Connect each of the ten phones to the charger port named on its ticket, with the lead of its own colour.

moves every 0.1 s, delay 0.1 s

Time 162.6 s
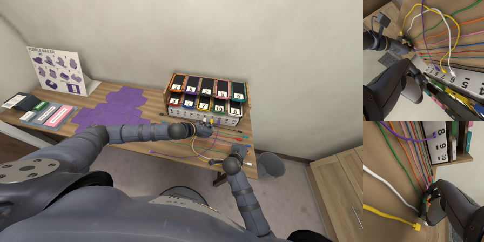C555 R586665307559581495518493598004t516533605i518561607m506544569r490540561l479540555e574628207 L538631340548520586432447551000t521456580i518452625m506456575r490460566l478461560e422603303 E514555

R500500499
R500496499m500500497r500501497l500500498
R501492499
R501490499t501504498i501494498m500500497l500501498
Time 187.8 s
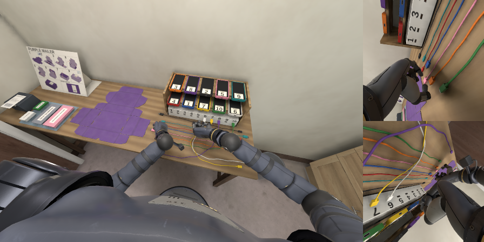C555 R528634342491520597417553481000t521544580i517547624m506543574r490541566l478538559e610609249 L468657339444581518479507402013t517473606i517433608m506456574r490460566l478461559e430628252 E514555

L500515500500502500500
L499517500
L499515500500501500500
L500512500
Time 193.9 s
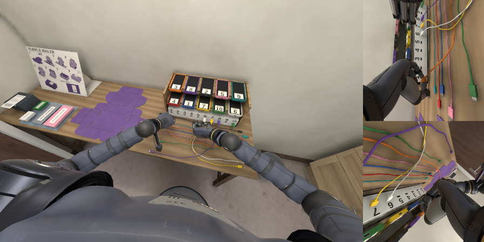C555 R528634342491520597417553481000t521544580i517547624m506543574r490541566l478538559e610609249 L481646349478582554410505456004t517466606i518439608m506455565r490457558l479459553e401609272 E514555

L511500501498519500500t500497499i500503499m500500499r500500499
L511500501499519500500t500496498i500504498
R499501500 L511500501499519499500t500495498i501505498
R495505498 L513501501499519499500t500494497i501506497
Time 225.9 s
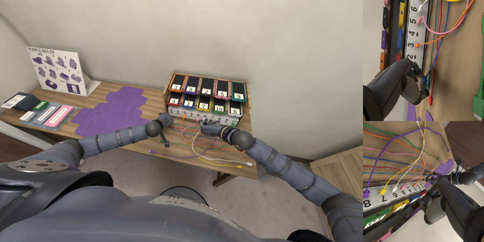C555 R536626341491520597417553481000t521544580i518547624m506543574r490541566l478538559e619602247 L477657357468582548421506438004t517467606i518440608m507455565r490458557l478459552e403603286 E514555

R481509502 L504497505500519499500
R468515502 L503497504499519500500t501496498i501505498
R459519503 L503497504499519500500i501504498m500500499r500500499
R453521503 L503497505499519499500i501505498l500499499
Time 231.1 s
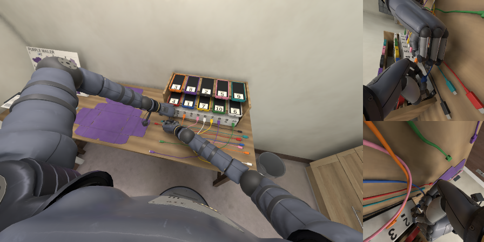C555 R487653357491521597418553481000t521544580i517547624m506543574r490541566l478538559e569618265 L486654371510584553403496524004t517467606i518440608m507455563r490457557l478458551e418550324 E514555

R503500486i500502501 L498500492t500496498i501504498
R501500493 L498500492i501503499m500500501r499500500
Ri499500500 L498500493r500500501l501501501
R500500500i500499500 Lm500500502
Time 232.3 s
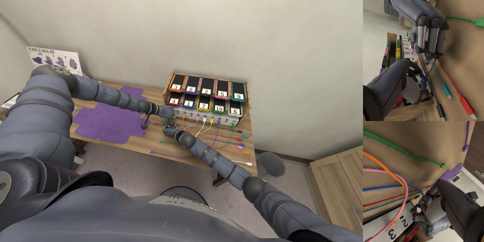C555 R488653352491521597418553481000t521545580i518547624m506543574r490541566l478538559e572621260 L485655369514583553403502523004t517467606i519440608m507455565r490457557l479459552e413554321 E514555

L502500505
R500500501 L501500504
R499500504500500501500 L500500503e502501501
R498501508 L500500502e500502500
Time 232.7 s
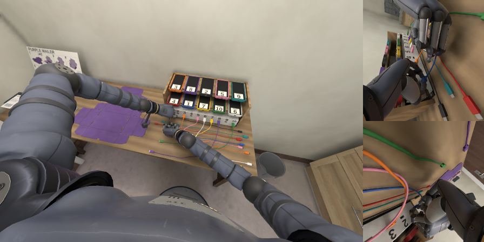C555 R488653352491521597418553481000t521545580i518547624m506543574r490541566l478538559e571621260 L486655371514583554403502523004t517467606i519440608m507455565r490457557l479459552e415553322 E514555

R498501511 Le500502500
R498501512 L500500501
R498500512 L499499502
R498501511
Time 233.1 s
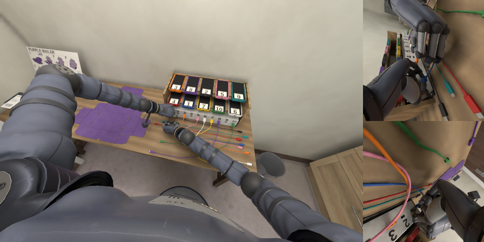C555 R487653356490520597417553481000t521545580i518547624m506543574r490541566l478538559e570619263 L486655371514583554403502523004t517467606i519440608m507455565r490457557l479459552e415554322 E514555

R498500510 Lt501496499r500501501l500500501
R498500508 L501500500
R499500507 L502500500
R500499507e496499504 L503500500
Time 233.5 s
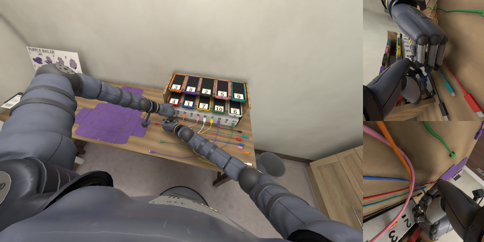C555 R486654361491521597417553481000t521545580i518547624m506543574r490541566l478538559e568617267 L486655372514583554403502523004t517467606i519440608m507455565r490458558l478459553e415554323 E514555

R500500506 L503500500
R500500505
R501499505 L500499500
R502499505i499501500 L499500500t501495497i500504498
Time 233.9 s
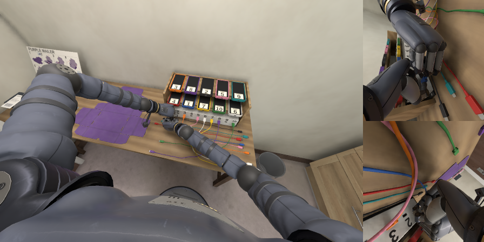C555 R487653363490521597417553481000t521545580i518547624m506543574r490541566l478538559e567616269 L486655372514583554403502523004t517467607i519440608m507455565r490458558l478459553e416554323 E514555

R502499506 L499500501t501496498i500503499m500500499r500499499l500500499
R503499507i499501501
R503498508i499502501
R503498508i500501500
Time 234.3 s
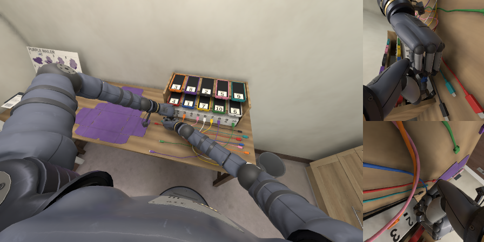C555 R487653364490521597417552480000t521545580i517548624m506543574r490541566l478538559e567615270 L486655372514583554403502523004t517467606i518440608m507455564r490457557l478459552e416554323 E514555

Lt501496498i501504498
Ri500499500 Lt501497498
Ri500497499
Li500503498m500500501
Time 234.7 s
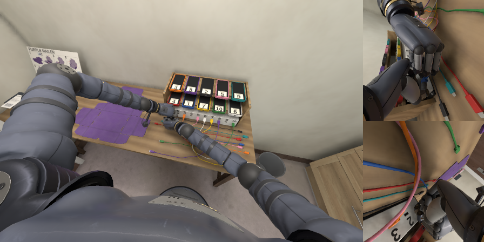C555 R487653365490521597417552480000t521545580i517550625m506543574r490541566l478538559e568615271 L486655372514583554403502523004t518467606i518440608m507455564r490457557l478459552e416554323 E514555

R502497507i500498499 Li500504498l501500501
R502496507 Lt501495498l501500500
R503495509i500496499 Li501505497m500500499r500500499
R503495512i500497499 Lm500500498l500499499
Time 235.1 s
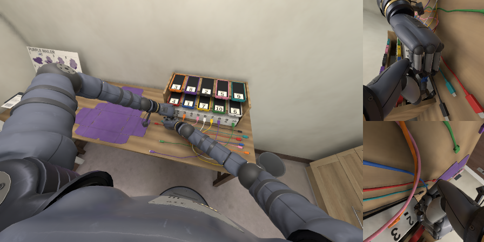C555 R487653365490522597417552480000t521545580i517550625m506543574r490541566l478538559e568615271 L486654372514583554403502523004t518466606i518440608m507455565r490457557l478459552e416553323 E514555

R503495514i501495498
R504495515i500497499 Lt501494497i501506496
R505495517 L500502501t501493497i501507496
R505495518
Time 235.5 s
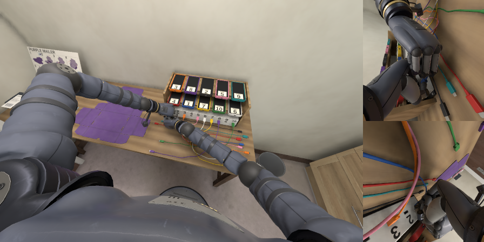C555 R487652366490522597417552480000t521545580i517550625m506543574r490541566l478538559e568614273 L486654373514583554403502522004t517466606i518440608m507455563r490457557l478458551e416553324 E514555

R505495518t500499500i500497498
R505494520 Lr500499499
Lt502492497i502508496
Ri501495499
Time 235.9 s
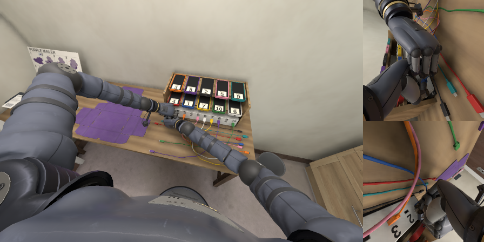C555 R488652367490523597417552479000t521545580i517550625m506543574r490541566l478538559e568613274 L486654373514583554402502522004t517466606i518439608m507455563r490457556l478458551e416553324 E514555

Ri501494498
Rt499499501i501493498
Rt499498501i501493497
Ri501495498
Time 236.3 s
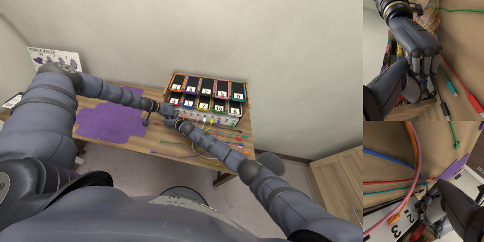C555 R488652367490522597417552479000t521545580i517549625m506543574r490541566l478538559e568613274 L486654373514583554402502522003t518466606i518439608m507455563r490456556l478458551e416553324 E514555

R505495519i501493497 Lt501495497i501506497
R505496513 Lt500498499i500502499
R504498505i501490496 Lt500501500i500499500
R503500496i502489496 L500504500500501500500t500502500i500497500
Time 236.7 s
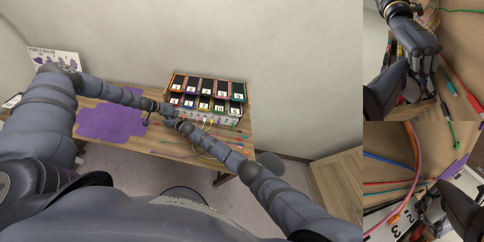C555 R488652367490522597417552480000t521544580i517550625m506543574r490541566l478538559e568614273 L486654373514583553402503522004t517466606i518440608m507455563r490456556l478458551e416553324 E514555

R503502487i502489495 L500503500t500504500i500496500
R506501478i501493497 Lt500505502i500496500m500500501r500500501
R510498472i499502501 L500498499t500505500i499496499m500501505r500500503l500500503
R514491470t500501500i499506503 L499495498t500503500m500500506r500502506l501502505
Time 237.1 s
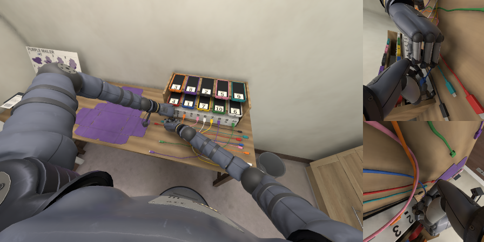C555 R489652359490521597417552481000t520543581i519539621m506543574r490541566l478538559e570617267 L486655372515584553403503523011t517471607i518434608m507455564r490457557l478458551e416553323 E514555

R517485470i499504502 L499492498t500501499m500500506r500504505l500501503
R524480473i499504502 L499490497m500500506r500502505l501502504
R532480477e533500480 L496487497i500501500r500501503
R541485483i500502501 L489483497499499500500m500500503r500500502l501501503
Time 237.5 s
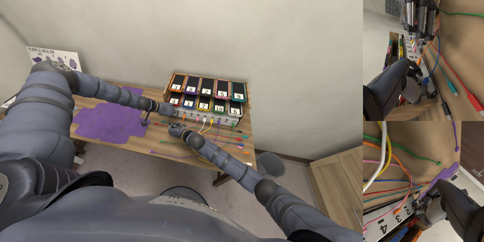C555 R497647348490521597417553481000t521544581i518545624m506543574r490541566l478538559e581620258 L486652371515583553403503523013t517473606i517432607m507456571r490460563l478460556e414551322 E514555

R548490488 L482481497498496501500r500500502l500500502
R552492491i500502501 L482485497496491501500
R552494491 L484492498493487500500
R551494491 L487497499492485500500
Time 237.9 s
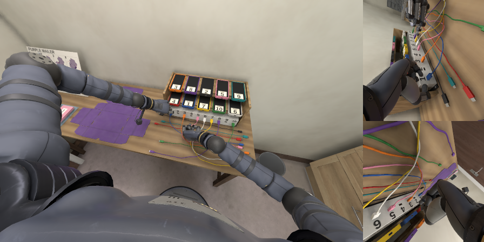C555 R519641342490521597417552481000t521544581i518548624m506543574r490541566l478538559e600615251 L479645370509586551401503514013t517473606i517433608m507456574r490460566l479461559e409545319 E514555

R551494491 L489499499491484500500
R551493491 L490501500491483499500
R551493490 L491501500492483499500
R551494490 L491502499492484499500
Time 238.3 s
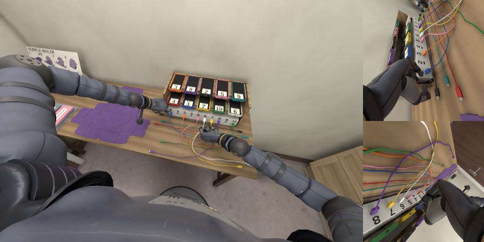C555 R540639338490521597417552481000t521544581i518547624m506543574r490541566l478538559e618603244 L474645369500592540401504489013t517473606i517433608m507456574r490460566l478461559e404545317 E514555

R551494490 L491502499492484498500
R551494491 L491502500492483497500
R549494491 L491503500492484496500
R542495492 L493502500494486496500
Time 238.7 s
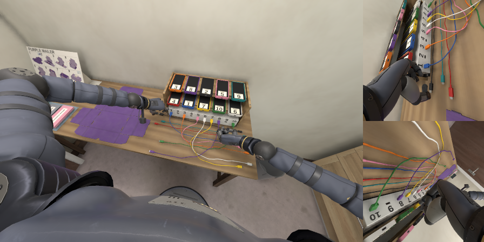C555 R562636334490521597417552481000t521544581i518547624m506543574r490541566l478538559e633586237 L470646368494596528406505465013t517473606i517433608m507456574r490460566l478461559e399551312 E514555

R535496494 L494502501495487497500
R529497495 L493503501494486497500
R525497496 L494504502494485496500
R517498497 L495505502494484495500
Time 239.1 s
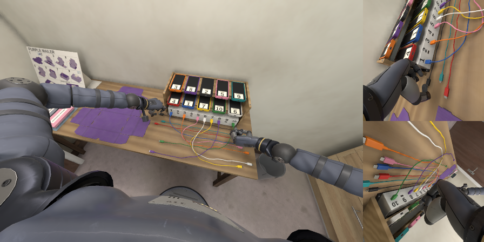C555 R575634332491520597417552481000t521544581i518547624m506543574r490541566l478538559e640568237 L467647368495598520414505449013t517473606i517433608m507456574r490460566l478461559e396556309 E514555

R508499498 L496505502494483494500
L497505503494483494500
L498507504495484494500
L499508505495484494500
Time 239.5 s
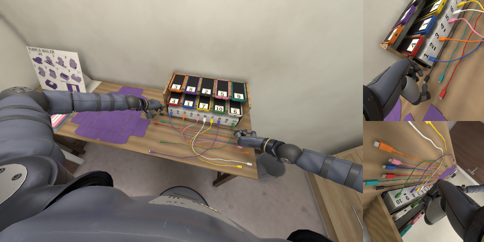C555 R580634331491521597417552481000t521544581i518547624m506543574r490541566l478538559e641562237 L465650369500600509432506427013t517473606i517433608m507456574r490460566l478461559e394561307 E514555

L501509506495483493500
L503509506496483493500
L505511507496483493500
R500500500 L505511507497484493500
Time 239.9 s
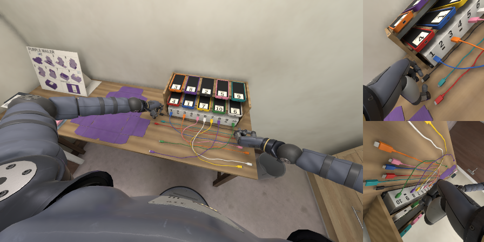C555 R580634331491521597417552481000t521544581i518547624m506543574r490541566l478538559e641562237 L466654371509600503453507412013t517473606i517433608m507456574r490460566l478461559e395567305 E514555

L504510507498485494500e506514500
L503508506498488495500
L503505504499491496500
L502503502499495498500
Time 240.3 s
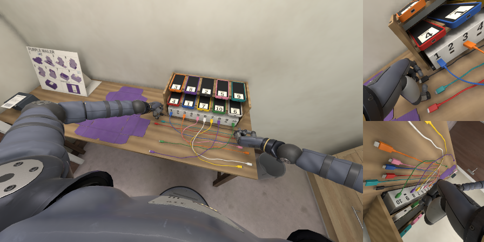C555 R580634331491521597417552481000t521544581i518547624m506543574r490541566l478538559e641562237 L468657374516599502470507405013t517473606i517433608m507456574r490460566l478461559e397573306 E514555

L501501501500498499500
hold
hold
hold
L501504503500502500500
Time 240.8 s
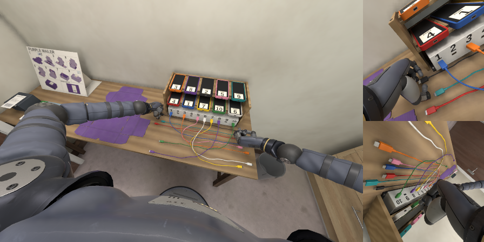C555 R580634331491521597417552481000t521544581i518547624m506543574r490541566l478538559e641562237 L469658374518598502475507403013t517473606i517433608m507456574r490460566l478461559e398575305 E514555

L502508508500505500500
L503511510500505500500
L502513509500504500500
L501512505500503500500
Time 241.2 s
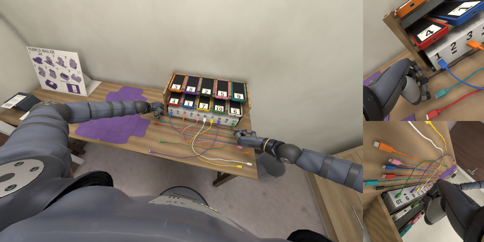C555 R580634331491521597417552481000t521544581i518547624m506543574r490541566l478538559e641562238 L469660377518598501471507405013t517473606i517433608m507456574r490460566l478461559e400575308 E514555

L500510501
L500508500
L500507500
L500506500
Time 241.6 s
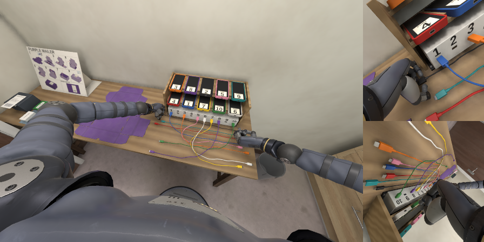C555 R580634331491521597417552481000t521544581i518547624m506543574r490541566l478538559e641562238 L470665378519598501468507406013t517473606i517433608m507456574r490460566l478461559e403577309 E514555

hold
Lt500501502
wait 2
L500507501t500501503
L500508501t500502503
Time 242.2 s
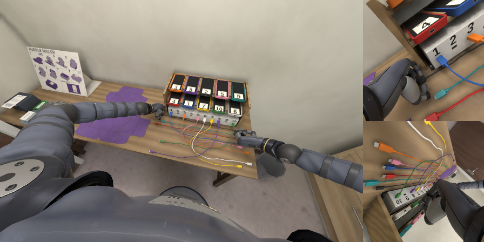C555 R580634331491521597417553481000t521544581i518547624m506543574r490541566l478538559e641562238 L470665379518598501468507406012t517472605i517433608m507456574r490460566l478461559e403577309 E514555

hold
hold
Lt500497502i500504500
Lt500496501i500505500
hold
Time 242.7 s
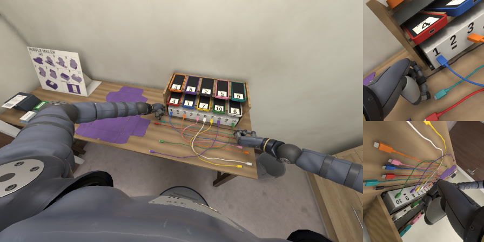C555 R580634331491520597417553481000t521544581i518547624m506543574r490541566l478538559e641562238 L470666379518598501468507406011t517472605i518435608m507456574r490460566l478461559e403577310 E514555

Li500505500
Lt500498502i501505500
Lt500498502i501505500
Lt500501501i500501499
